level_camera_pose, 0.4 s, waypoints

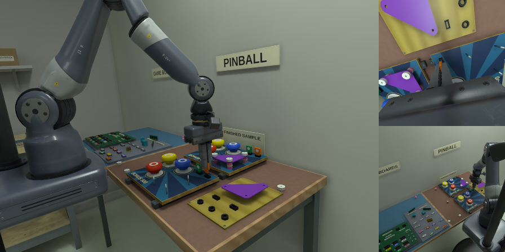R 29 254 649, 0 100 0, -82 0 -58, 4. Base. Camera 312, -2 21 98, 100 9 0
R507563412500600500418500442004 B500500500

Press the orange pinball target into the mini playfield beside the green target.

R507566412500600500418500443000
